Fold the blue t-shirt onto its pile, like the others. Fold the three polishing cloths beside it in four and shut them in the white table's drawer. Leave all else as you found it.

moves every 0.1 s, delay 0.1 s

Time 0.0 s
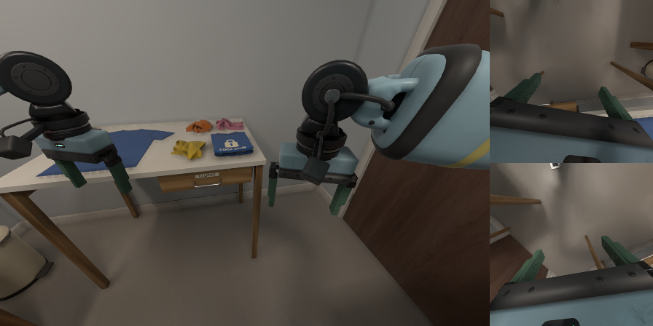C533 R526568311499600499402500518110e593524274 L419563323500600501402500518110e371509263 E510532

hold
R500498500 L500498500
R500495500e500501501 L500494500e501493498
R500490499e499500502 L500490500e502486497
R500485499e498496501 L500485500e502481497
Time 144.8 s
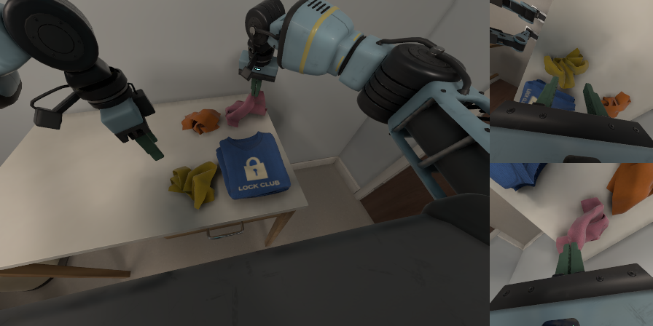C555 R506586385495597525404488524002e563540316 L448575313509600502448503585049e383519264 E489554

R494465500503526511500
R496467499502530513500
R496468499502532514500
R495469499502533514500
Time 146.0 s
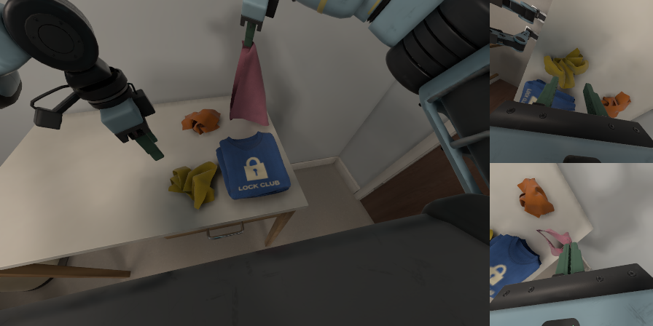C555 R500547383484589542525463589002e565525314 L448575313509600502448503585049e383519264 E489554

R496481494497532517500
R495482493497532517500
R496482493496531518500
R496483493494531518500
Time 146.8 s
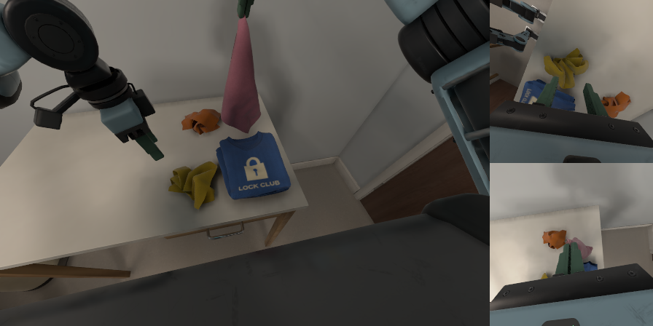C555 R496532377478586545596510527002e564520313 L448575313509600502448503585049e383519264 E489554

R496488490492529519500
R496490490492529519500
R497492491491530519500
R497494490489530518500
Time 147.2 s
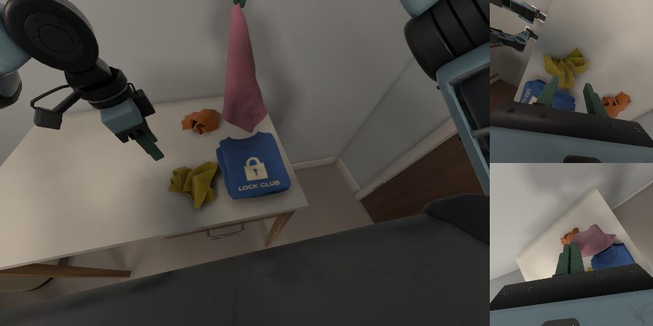C555 R495526372474585545590538480002e565519312 L448575313509600502448503585049e383519264 E489554

R496495490488530518500
R495496490488530517500
R495497489488529517500
R495497489489529517500
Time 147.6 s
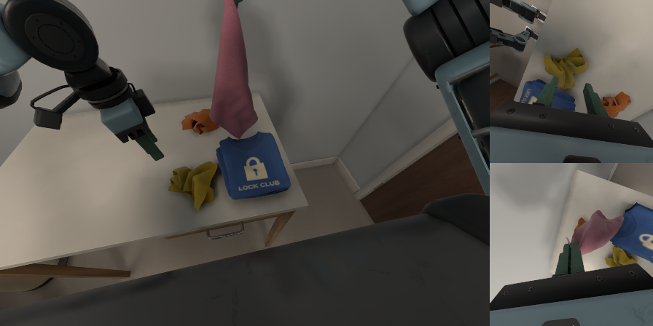C555 R493524368472586542559550437002e564519312 L448575313509600502448503585049e383519264 E489554

R496498490489529517500
R497499492490523514500
R498500494493516510500
R499500497496509505500
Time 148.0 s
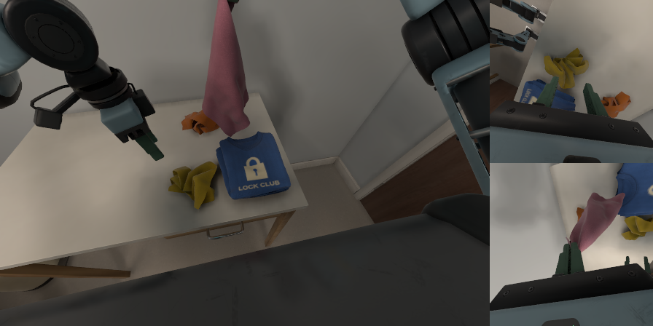C555 R491523364468586541518548414002e565521313 L448575313509600502448503585049e383519264 E489554

hold
hold
hold
hold
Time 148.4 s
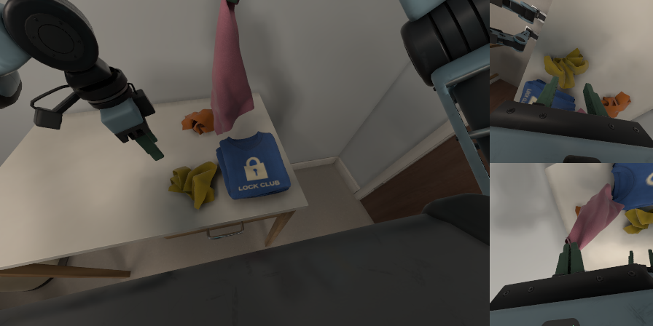C555 R491523363468586540513546412002e565521313 L448575313509600502448503585049e383519264 E489554

hold
hold
hold
hold
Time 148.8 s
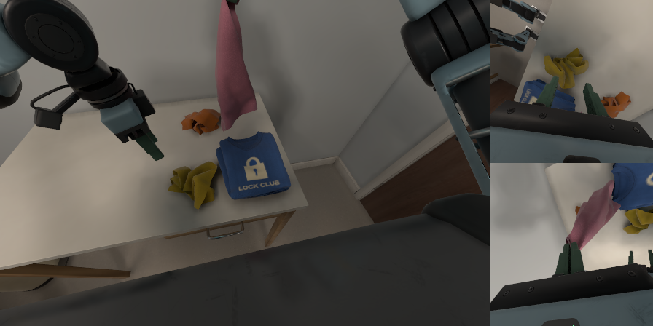C555 R491523363468586540513546412002e565521313 L448575313509600502448503585049e383519264 E489554

hold
hold
hold
hold
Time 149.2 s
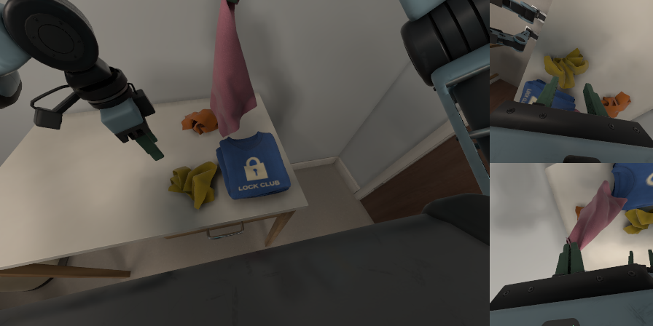C555 R491523363468586540513546412002e565521313 L448575313509600502448503585049e383519264 E489554

hold
hold
hold
hold
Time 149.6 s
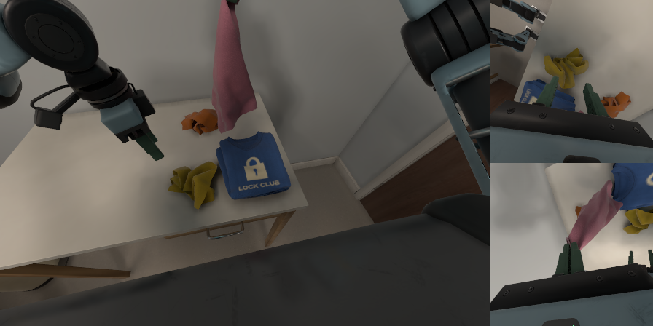C555 R491523363468586540513546412002e565521313 L448575313509600502448503585049e383519264 E489554

hold
hold
hold
hold
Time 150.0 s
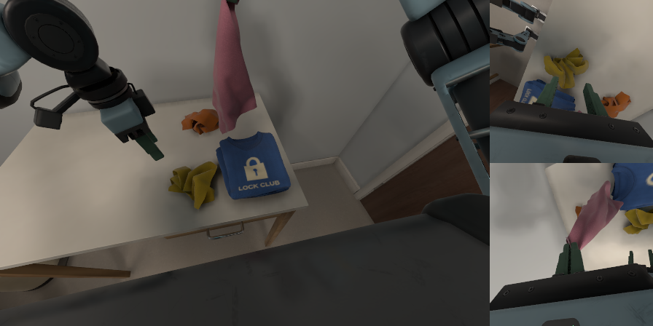C555 R491523363468586540513546412002e565521313 L448575313509600502448503585049e383519264 E489554

hold
hold
hold
hold
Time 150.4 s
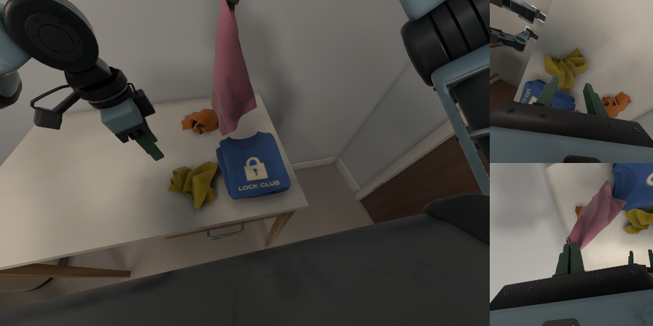C555 R491523363468586540513546412002e565521313 L448575313509600502448503585049e383519264 E489554

hold
hold
hold
hold
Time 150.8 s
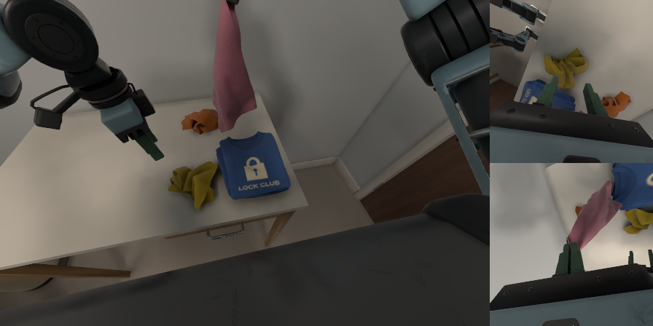C555 R491523363468586540513546412002e565521313 L448575313509600502448503585049e383519264 E489554

B500503500
B499506500
B499510500
B499513500
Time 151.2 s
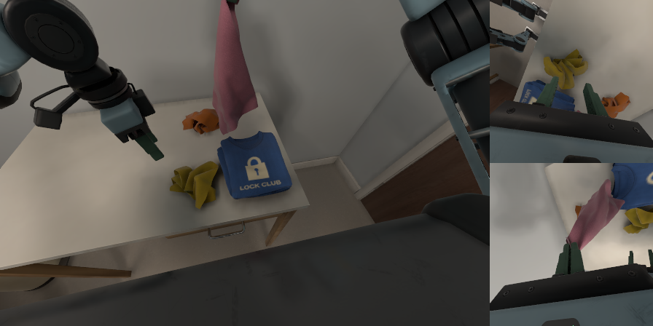C555 R491523363468586540513546412002e565521313 L448575313509600502448503585049e383519264 E489554

B498517500
B497520500
B497523501
B497525501
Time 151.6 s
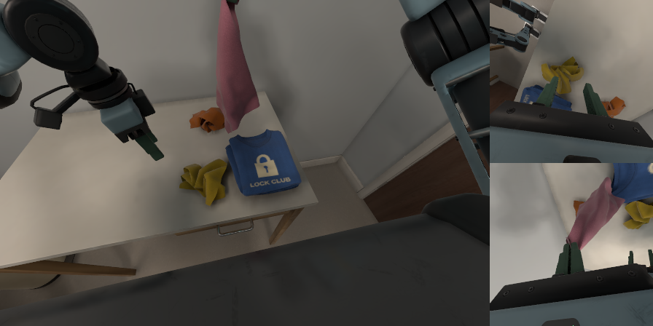C555 R491523363468586540513546412002e566521313 L448575313509600502448503585049e384519264 E489554

B497528500
B497530500
B497532501
B496534501
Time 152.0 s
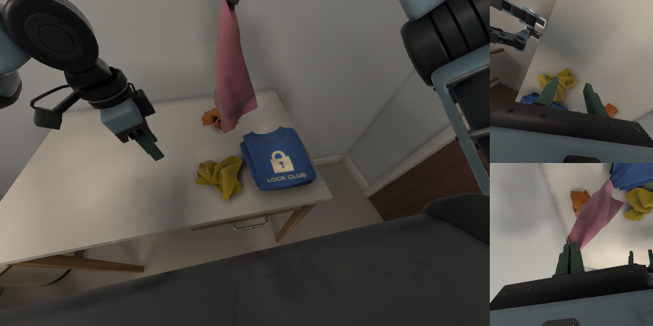C555 R491523363468586540513546412002e566521313 L448575313509600502448503585049e384519264 E489554

B496536500
B496537500
B496537501
B496538501
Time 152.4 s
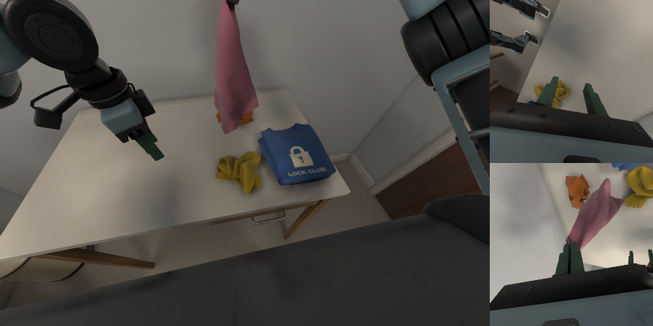C555 R491523363468586540513546412002e567521314 L448575313509600502448503585049e385519265 E489554

B496538500
B496538500
B496537501
B496536501
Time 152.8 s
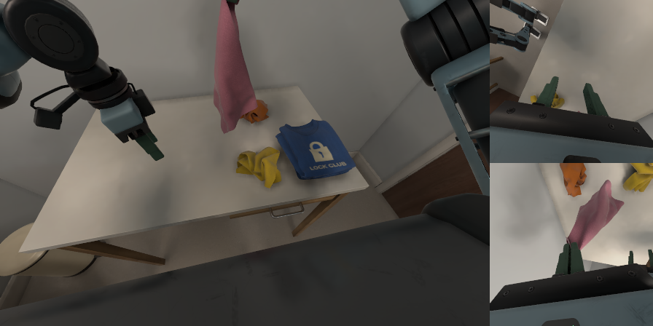C555 R491523363468586540513546412002e567521314 L448575313509600502448503585049e385519265 E489554

B496535500
B496533500
B496531500
B496530501
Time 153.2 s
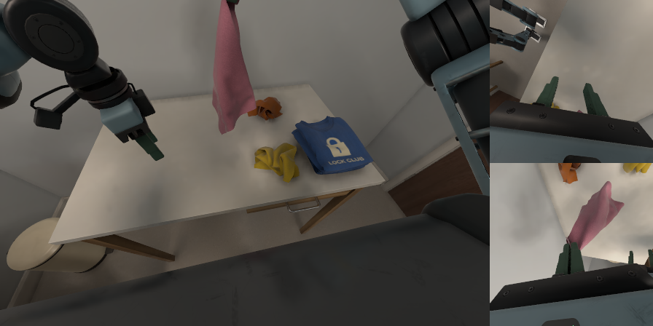C555 R491523363468586540513546412002e567521314 L448575313509600502448503585049e385519265 E489554

B497527501
B498524500
R501500501500501501500 B498522500
B498519500
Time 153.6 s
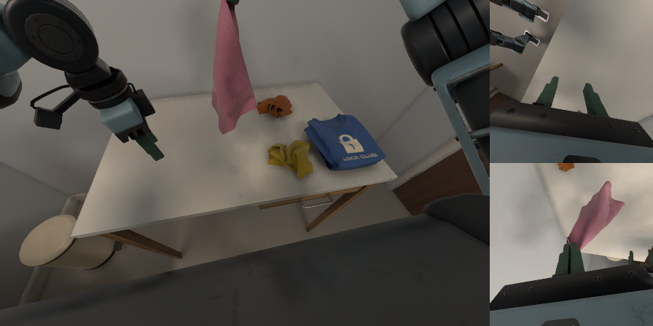C555 R491523363468586540513546412002e566521313 L448575313509600502448503585049e384519264 E489554

R500500499500500500500 B498515500
B498512500
B499508500
R501500501 B500505500
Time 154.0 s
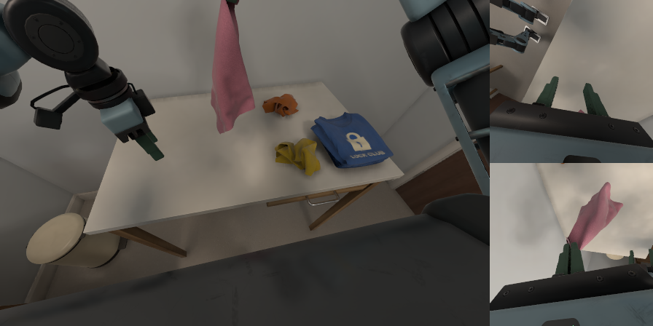C555 R491523363468586541512546412002e565521313 L448575313509600502448503585049e383519264 E489554

hold
hold
hold
hold
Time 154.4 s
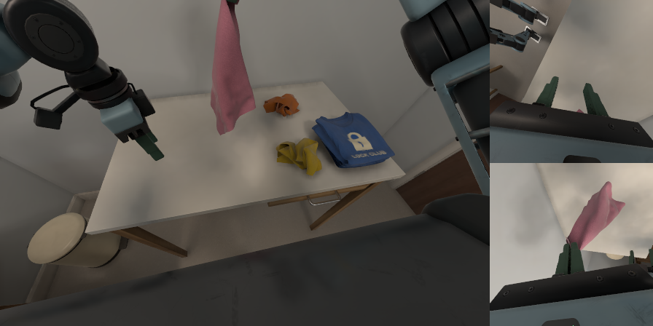C555 R491523364468586540512546412002e565521313 L448575313509600502448503585049e383519264 E489554

hold
hold
E507495
E525481
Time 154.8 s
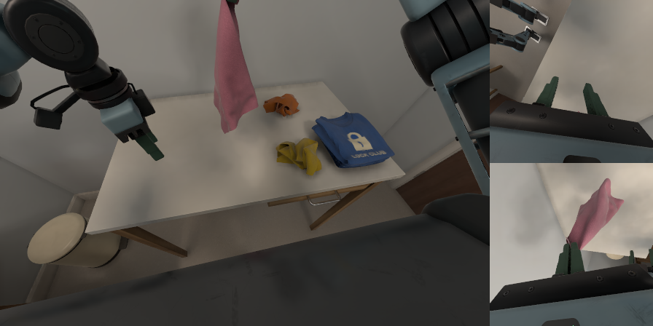C555 R491523363468586540512546412002e565521313 L448575313509600502448503585049e383519264 E489554

E544468
E547465
E533476
hold
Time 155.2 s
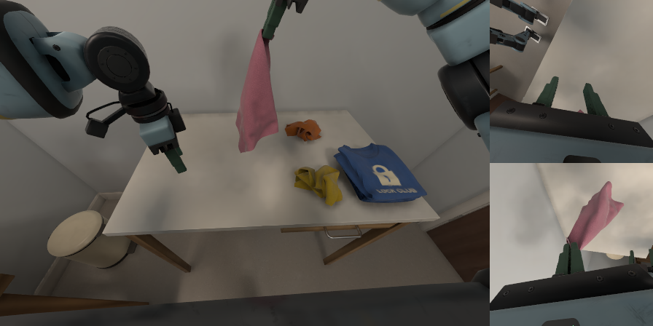C548 R512525362475586545498546411002e577523300 L461577319509600500462503593049e389521281 E498547

hold
hold
hold
hold
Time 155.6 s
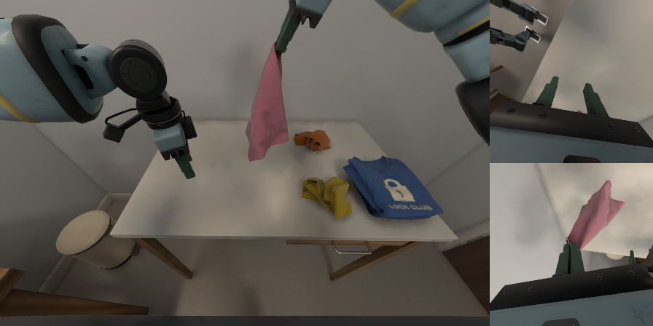C546 R517526361476586546495546411002e579523297 L464577320509600500466503594049e391522285 E500546

hold
hold
hold
R500500499501497498500 L500500501500500498500
R500499498502493496500 L500500503501501496500
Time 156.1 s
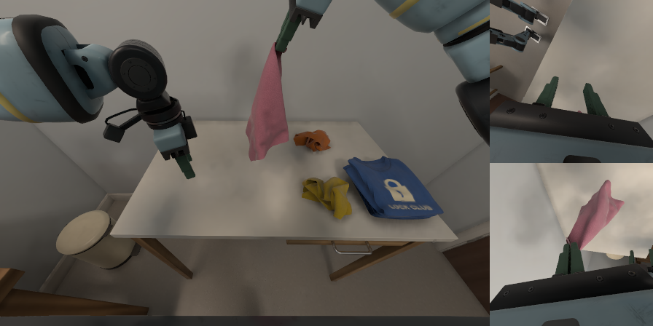C546 R517526361477586546495546411002e579523297 L464577321510600500466503594049e391522285 E500546

R500499498502489495500 L500501505501502493500
R500499497503486493500 L500501506501502491500
R500499497503485492500 L500501506501502491500
R499499496503485492500 L500501506501502490500
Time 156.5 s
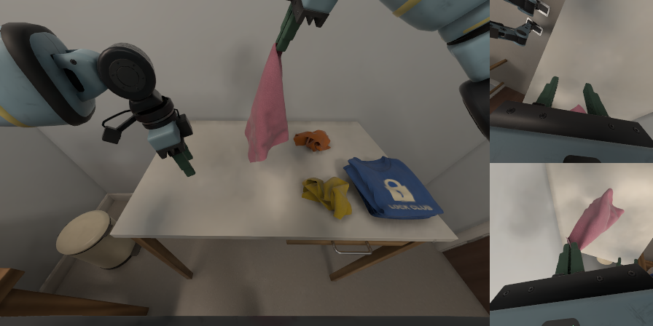C546 R517525360476586545516550415002e580523297 L464578323520598501469506595049e387525283 E500546

R500499496504484492500 L500500507501502490500
R500499497504484492500 L500501506501502491500
R500499497503485492500 L501501506501502491500
R499499496503485492500 L501501506501502490500
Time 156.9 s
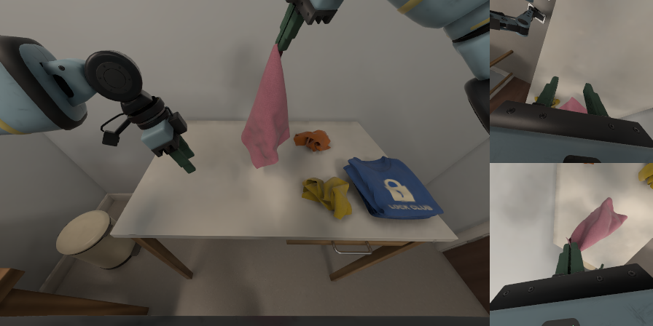C546 R517525358476586544541551424002e580522296 L465578325534594501473509596049e383530281 E500546

R499499496504485492500 L500501506501502490500
R500498497504485492500 L500501506501502491500
R500498497503484492500 L501502506501502491500
R500499497503484492500 L501501506502502490500e493508495
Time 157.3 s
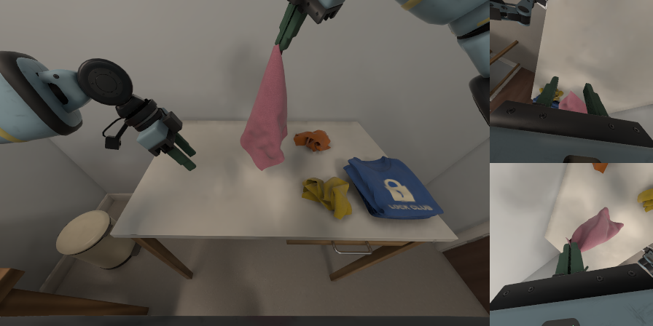C546 R517524357476587544564548440002e581521296 L465578328548588501478511597049e379535279 E500546

R500500497503485492500 L500502505501502490500
R500499496504485492500 L500501505501502491500
R500499496504485492500 L500501506501502491500
R500499497503485492500 L501501506501502490500
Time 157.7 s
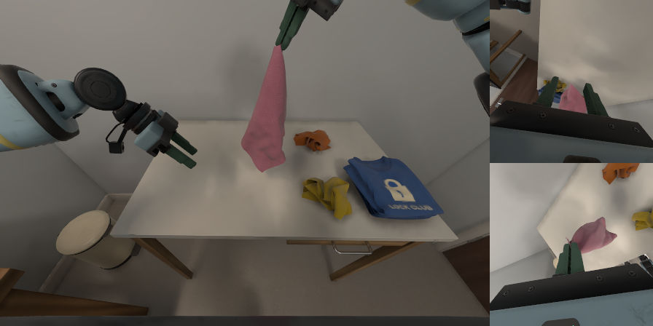C546 R517524355476587543582542460002e581521296 L465579331560580501483512598049e376539277 E500546

R500499497503485492500 L501502505501502490500
R500500497503484493500 L500502505502502491500
R500499497503484493500 L501502505502502491500
R500499497504485493500 L502502505502501490500
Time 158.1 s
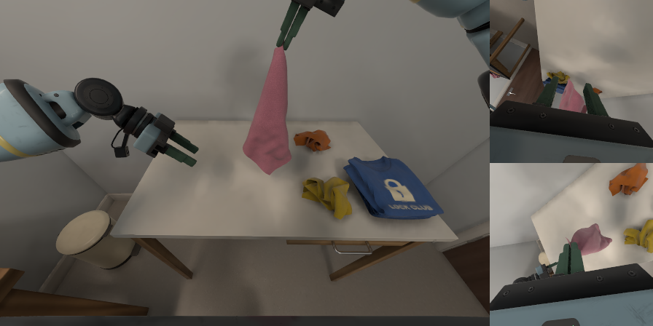C546 R517523354476588541593533483002e581520295 L465580333571570500488512599049e374545276 E500546

R500499497504485493500 L501502505502501490500
R500499497503484493500 L501501505502501491500
R500499497503484493500 L502502506502501491500
R500499497504484493500 L503502505502501490500
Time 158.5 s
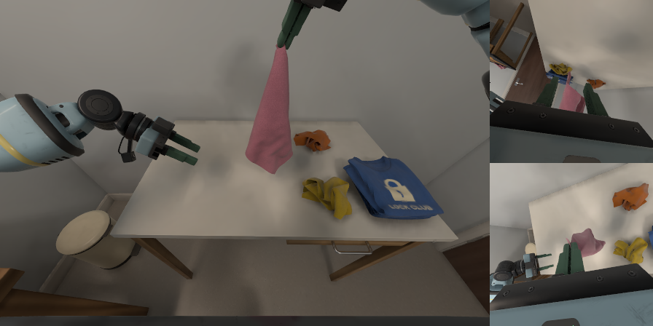C546 R517523353476588541597523508002e582520295 L466580335581559501491510599049e373551275 E500546

R500500497504484493500 L503503504502501490500e500510499
R500499497503485493500 L503502505503500491500
R500499497503485493500 L503503505502500491500
R500500497503484493500 L504503505502501490500
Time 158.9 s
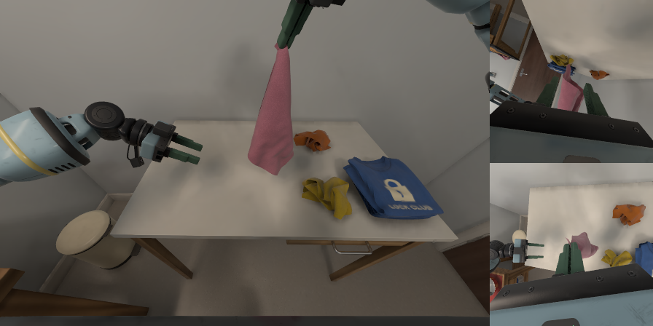C546 R517523351476589540594511532002e582519295 L467581338588547502494508600049e373556274 E500546

R500500497504484493500 L504502505502501490500
R500499497504484493500 L504502504502501491500
R500499497503484493500 L505503504502501491500
R500500497503485493500 L505503504502501490500e507523500
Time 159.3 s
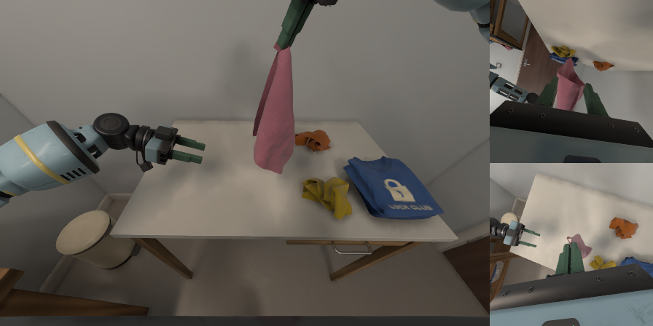C546 R517522350475589539584499555002e583519295 L469583340594533501497506600049e374562274 E500546

R500500497503485493500 L505503505503501490500e509528499
R500499497503484493500 L505503504503501491500e510527499
R500499498504484493500 L505503504502501491500e511526499
R500500498504485493500 L505503504502501491500e512525499
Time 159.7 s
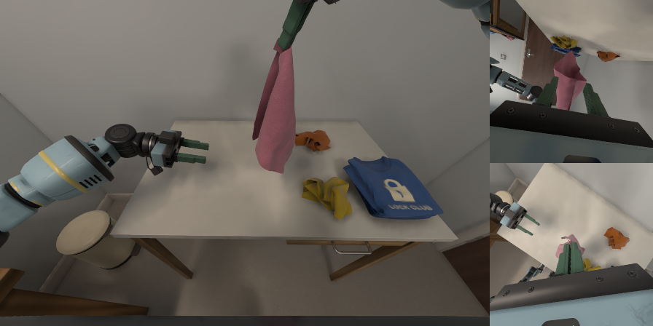C546 R516522349476589537567488573002e583518294 L471584341598519500499502600049e378573274 E500546

R500500498503488494500 L504502504501500492500e510520499
R500500498502491496500e502495498 L503501503501500494500e508514499
hold
R500499499500499499500
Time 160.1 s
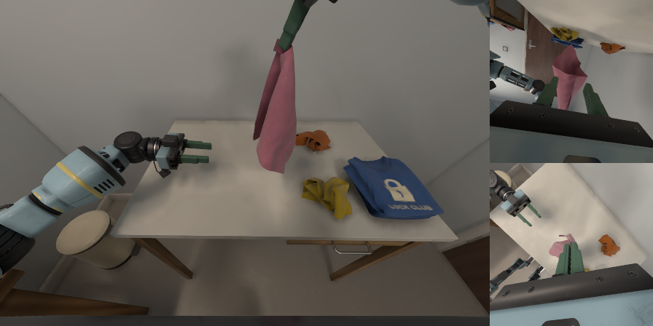C546 R517522348476590537553480582002e583518294 L473585343600509500500500600049e383582274 E500546

R500500500
hold
hold
hold
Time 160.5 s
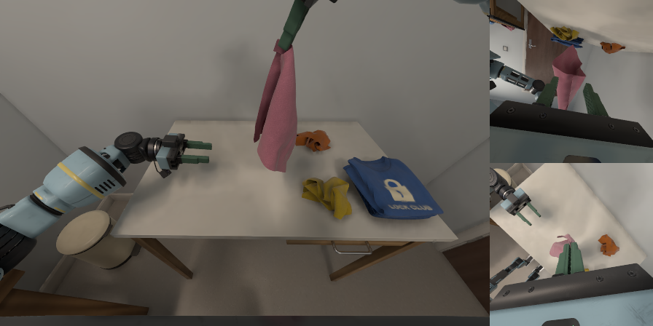C546 R517522348477590537553479583002e583517294 L473585343600509500500500600049e383583274 E500546

hold
hold
hold
hold
